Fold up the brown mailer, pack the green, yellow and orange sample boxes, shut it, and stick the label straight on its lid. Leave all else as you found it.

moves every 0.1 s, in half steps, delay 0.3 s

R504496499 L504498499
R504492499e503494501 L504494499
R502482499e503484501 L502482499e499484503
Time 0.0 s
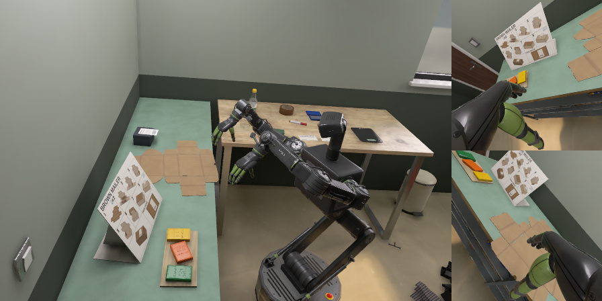C530 R519733682501600500411501454096t515488623i521606624m504606625r487607622l472604602e576733738 L539729591500600500589499545096t515512623i521394624m504394625r487393622l472396602e610695544

R502466499e503468503 L502466499e499470503
R502454499e499460498 L504454499e500458504
R504444499e489462493 L504444499e500454506
R503450497e492462495 L504450499e500458504
R501456497e500460500 L502458499e499460503
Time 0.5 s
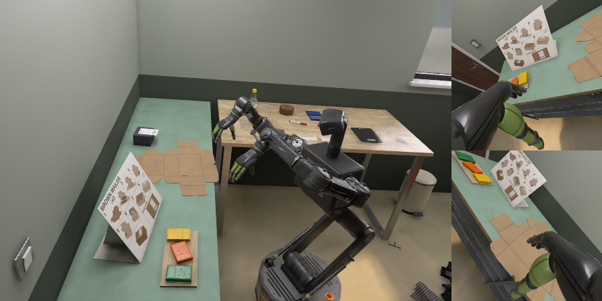C530 R519727683501600500411501454096t515488623i521606624m504606625r487607622l472604602e575728737 L539723591501600500589499545096t515512623i521394624m504394625r487393622l472396602e610689544

R502456499e503458501 L502458499e499460503
R504458500e503458503 L504458499e499460503
R504460499e503460503 L504460500e499460503
R504456499e503460501 L504458499e499460503
R504456499e503458501 L504458499e499460503
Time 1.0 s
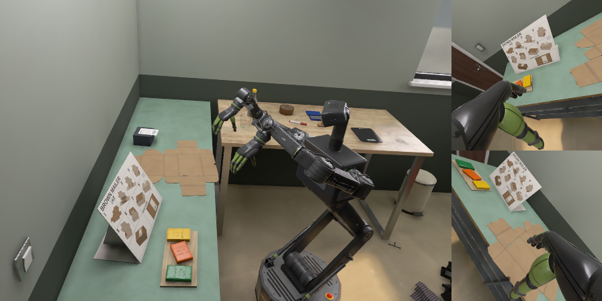C530 R519715683501600500411501454096t515488623i521606624m504606625r487607622l472604602e574717736 L538711591501600500589499545096t515512623i521394624m504394625r487393622l472396602e610678544

R504466499e512458508 L504466499e498464501
R502480499e517464513 L504480499e496474500
hold
hold
R504496499
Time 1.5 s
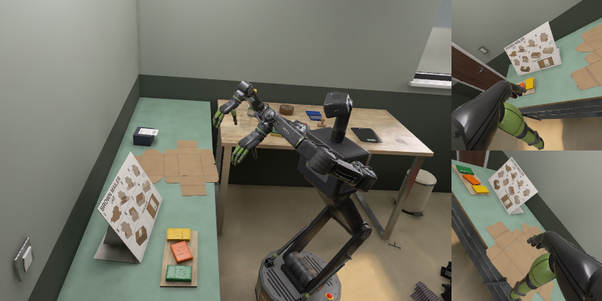C530 R519706683501600500411501455096t515488623i521606624m504606625r487607622l472604602e575708737 L539702591501600500589499545096t515512623i521394624m504394625r487393622l472396602e610669544

hold
hold
R502498495
R501506480501494502500
R499518456500484504500e490506495
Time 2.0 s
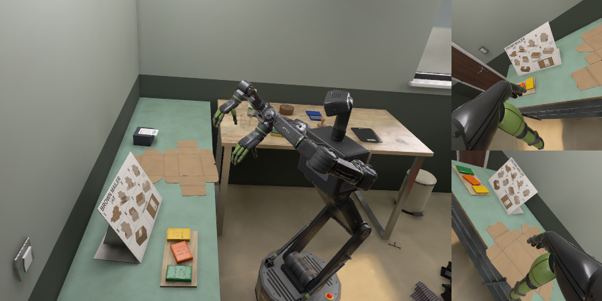C530 R519706683501600500411501454096t515488623i521606624m504606625r487607622l472604602e576706738 L539702591501600500589499545096t515512623i521394624m504394625r487393622l472396602e610668543

R496532427498474507500e486506492 L502498499
R502546401499466509500e479508484
R513556380497458510500e473510478
R527562366493452509500e475512479
R544564364490450508500e475510477
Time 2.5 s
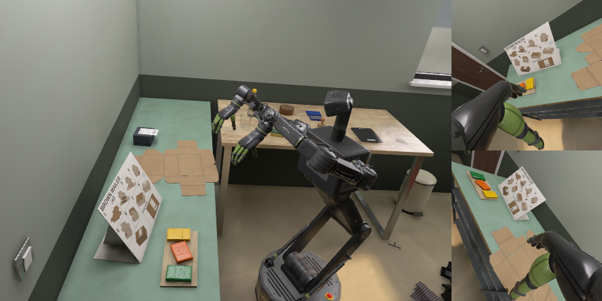C530 R518713668497600500421497439096t515488623i521606624m504606625r487607622l472604602e572708735 L538702591501600500589499545096t515512623i521394624m504394625r487393622l472396602e609668544

R559560372489452506500e473508474
R569554385489454504500e476506477
R568544407488460502500e482506479
R559532434490470502500e486508486
R542522459494482500500e492506490
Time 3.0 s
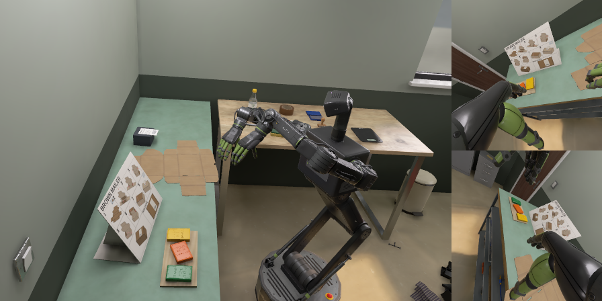C530 R528729636493599491451489413096t515488623i521606624m504606625r487607622l472604602e566710729 L538702591501600500589499545096t515512623i521394624m504394625r487393622l472396602e609668544

R523508481496492500500e497502497
hold
hold
hold
hold
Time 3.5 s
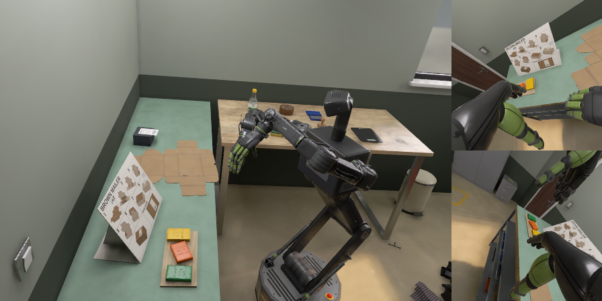C530 R538736623495598483469483406096t515488623i521606624m504606625r487607622l472604602e562711725 L539702591501600500589499545096t515512623i521394624m504394625r487393622l472396602e609669544

hold
hold
R504496499
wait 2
R504496499
E510503
E534512
E567523
E599534
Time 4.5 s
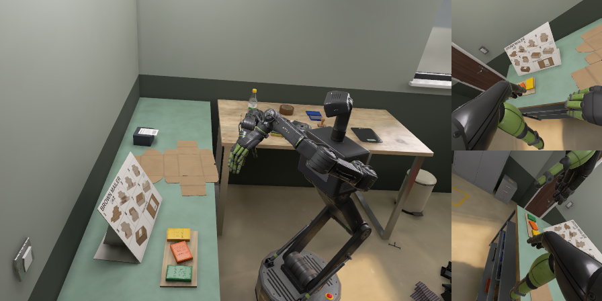C530 R538735623495598483469482407096t515488623i521606624m504606625r487607622l472604602e562711725 L538702591501600500589499545096t515512623i521394624m504394625r487393622l472396602e610668544

E621542
E627544
E615540
E588530
E553518
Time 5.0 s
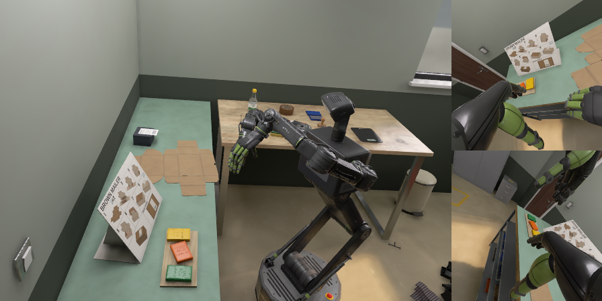C530 R538735623495598483469482407096t515488623i521606624m504606625r487607622l472604602e562711725 L538702591501600500589499545096t515512623i521394624m504394625r487393622l472396602e610668544

hold
hold
hold
hold
hold
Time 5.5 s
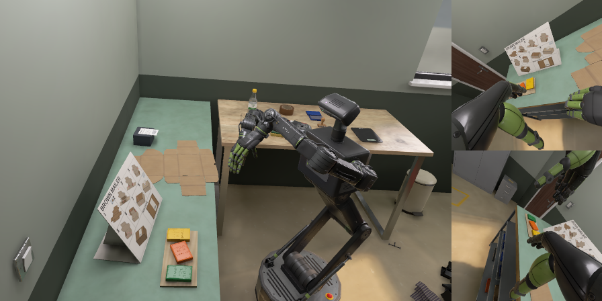C530 R538735623495598483469482407096t515488623i521606624m504606625r487607622l472604602e562711725 L538702591501600500589499545096t515512623i521394624m504394625r487393622l472396602e610668544

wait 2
B503494495
B507485488
R498500504 B512475480
B516467473
B519459467
B521452462
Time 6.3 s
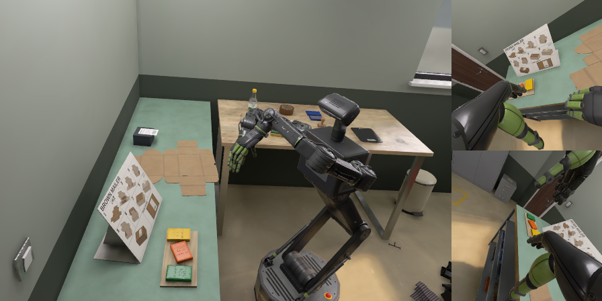C530 R536735627494598484467483407096t515488623i521606624m504606625r487607622l472604602e560711732 L535702596500600501590500543096t515512623i521394624m504394625r487393622l472396602e602668550

B523447458
B524444455
B525443455
B525444455
B524446457
